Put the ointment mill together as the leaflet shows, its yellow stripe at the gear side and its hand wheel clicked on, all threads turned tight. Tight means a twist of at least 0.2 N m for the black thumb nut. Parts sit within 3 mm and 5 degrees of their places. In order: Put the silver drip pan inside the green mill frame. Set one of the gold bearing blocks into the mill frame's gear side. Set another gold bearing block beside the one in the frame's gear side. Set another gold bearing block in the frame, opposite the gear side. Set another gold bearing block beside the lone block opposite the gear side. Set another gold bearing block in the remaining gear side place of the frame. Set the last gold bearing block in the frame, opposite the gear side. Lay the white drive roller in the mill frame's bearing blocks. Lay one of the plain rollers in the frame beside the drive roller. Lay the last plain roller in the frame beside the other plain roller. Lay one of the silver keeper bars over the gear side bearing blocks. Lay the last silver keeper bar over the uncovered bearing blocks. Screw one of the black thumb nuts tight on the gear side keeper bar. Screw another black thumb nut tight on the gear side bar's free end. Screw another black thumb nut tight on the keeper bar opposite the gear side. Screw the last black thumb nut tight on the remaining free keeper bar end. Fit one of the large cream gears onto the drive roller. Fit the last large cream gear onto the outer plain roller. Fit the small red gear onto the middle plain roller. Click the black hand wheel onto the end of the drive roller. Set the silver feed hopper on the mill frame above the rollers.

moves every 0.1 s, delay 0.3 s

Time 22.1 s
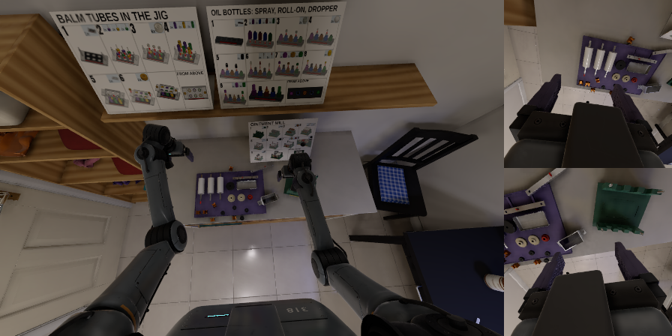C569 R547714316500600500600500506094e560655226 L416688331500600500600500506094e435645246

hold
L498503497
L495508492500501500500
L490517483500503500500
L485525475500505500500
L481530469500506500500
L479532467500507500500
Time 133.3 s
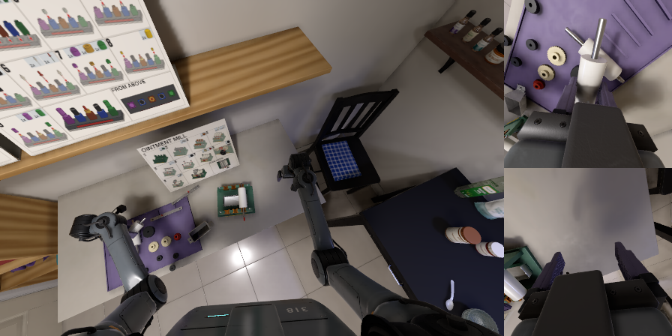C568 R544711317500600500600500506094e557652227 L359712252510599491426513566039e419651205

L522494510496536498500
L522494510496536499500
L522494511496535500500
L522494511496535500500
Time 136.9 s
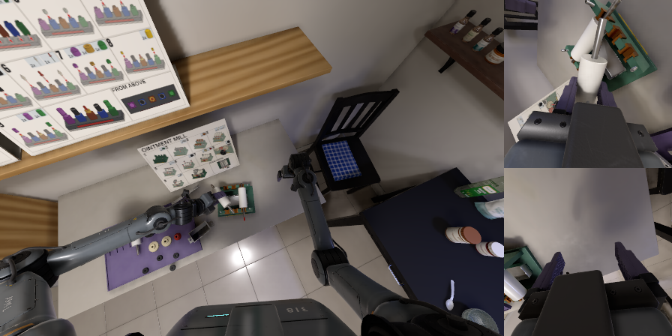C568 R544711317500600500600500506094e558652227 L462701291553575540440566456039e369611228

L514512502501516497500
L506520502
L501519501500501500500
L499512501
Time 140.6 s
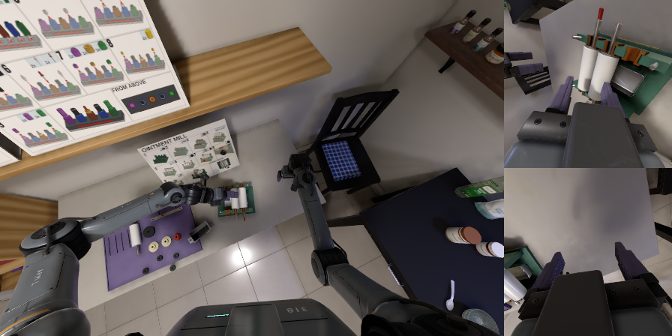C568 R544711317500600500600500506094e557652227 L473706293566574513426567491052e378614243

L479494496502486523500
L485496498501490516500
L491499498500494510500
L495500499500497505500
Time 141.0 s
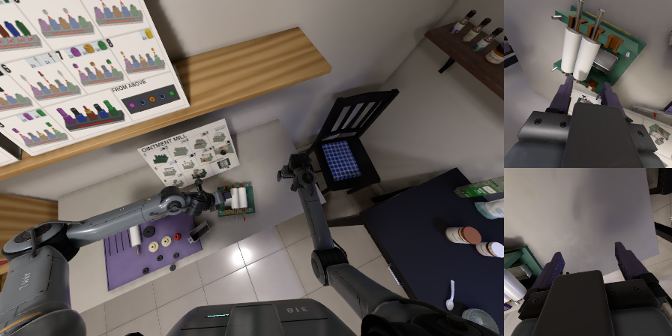C568 R544711317500600500600500506094e557651227 L463701291528591531410536474052e376611243

L498500500500499502500
hold
hold
hold
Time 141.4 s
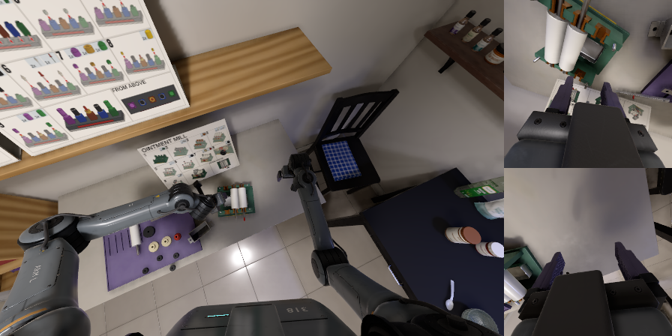C568 R544711317500600500600500506094e557652227 L458700290509594534409521465052e380612247

hold
Le501505496
L501500500e501516485
Le502524476
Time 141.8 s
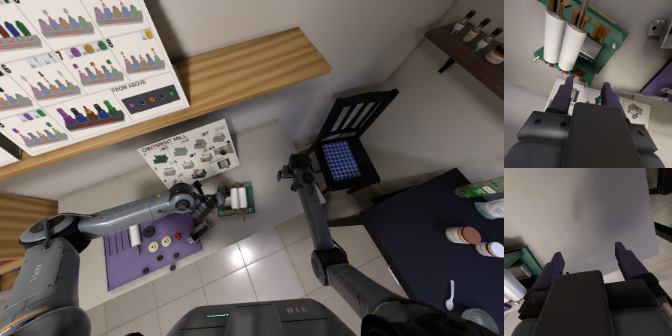C568 R544711317500600500600500506094e558652227 L458700290508594534409521465052e380612248

Le504525473
Le506524473
Le508524472
Le511524472
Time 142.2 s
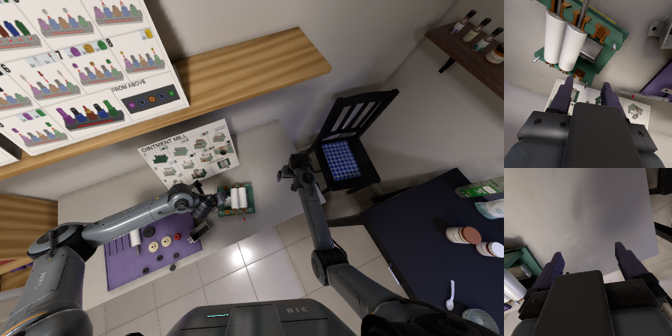C568 R544711317500600500600500506094e557652227 L459700290509594533409521465052e381618242

Le513524471
Le516523471
Le518522471
Le521521471
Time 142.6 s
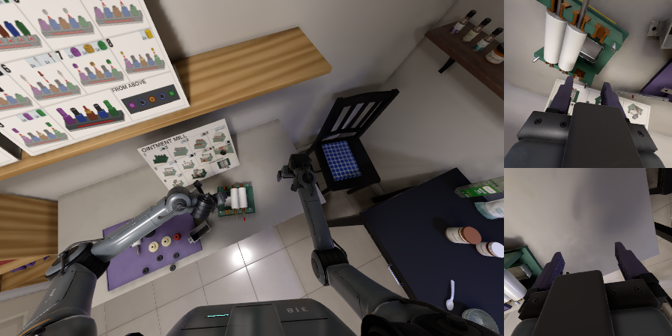C568 R544711317500600500600500506094e557652227 L458700290508594533409521465052e384629230

Le523520471
Le525519471
Le527517471
Le527514473
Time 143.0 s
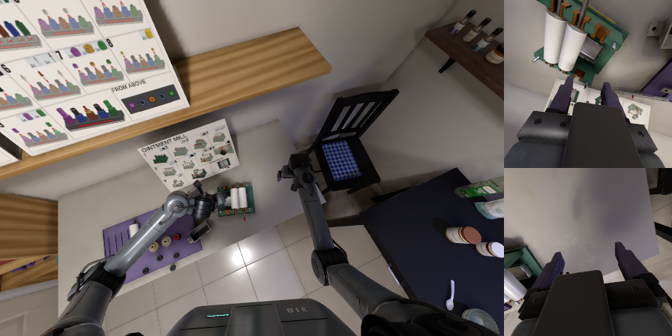C568 R544711317500600500600500506094e557652227 L458700290509594533409521465052e392639217

Le526511475
Le526509476
Le524507478
Le518504484
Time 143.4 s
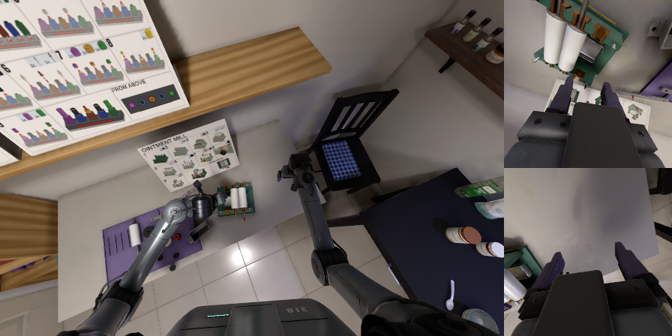C568 R544711317500600500600500506094e557652227 L458700290509594533409521465052e404646204

hold
hold
hold
B494501499
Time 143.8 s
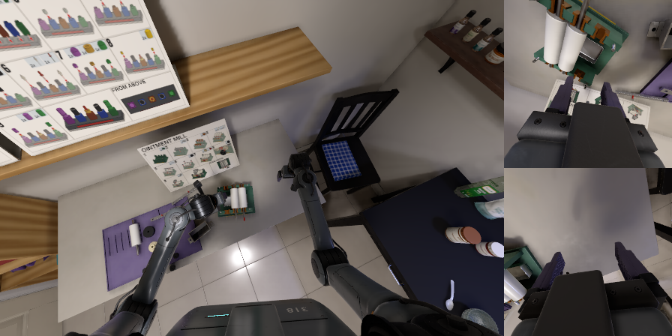C568 R544711317500600500600500506094e557652227 L459700290509594533409521465052e415650195

L500500500 B482502496
B469504492
B465506491
B472505493
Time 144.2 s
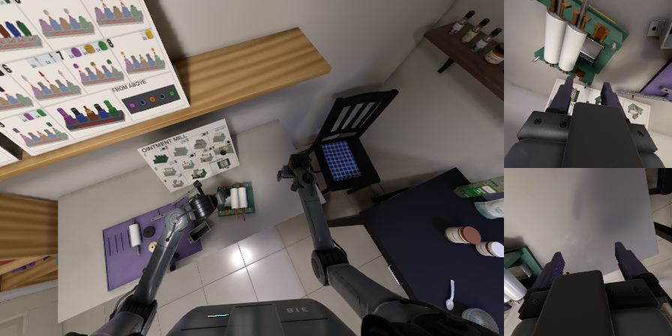C568 R544710316500600500600500506094e557652227 L458700290508594534409521465052e414650194

B487502497
hold
hold
hold
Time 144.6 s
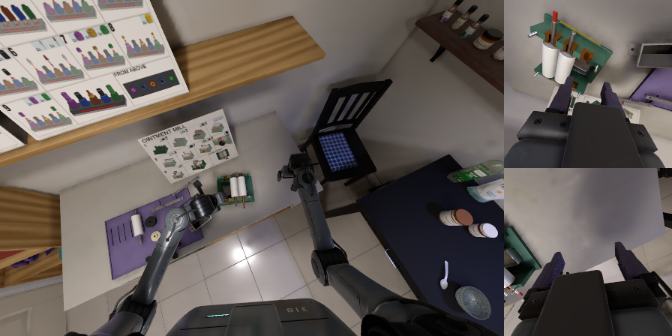C569 R547712314500600500600500505094e560653226 L461701288509594533408520466052e416651195

hold
hold
hold
hold
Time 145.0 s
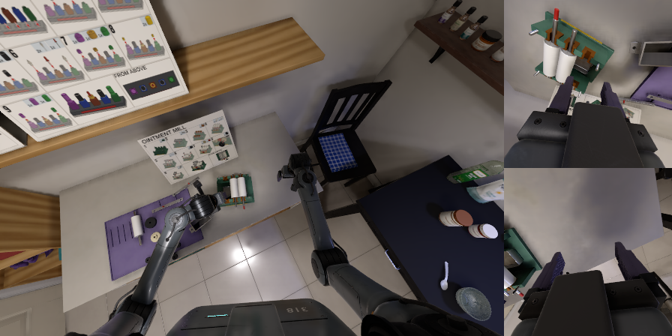C569 R547712316500600500600500505094e560653226 L461701290509594533408521466052e416651195

hold
L493501498499500500494
L483502495
L469504491497500501500
L456506488496500501500
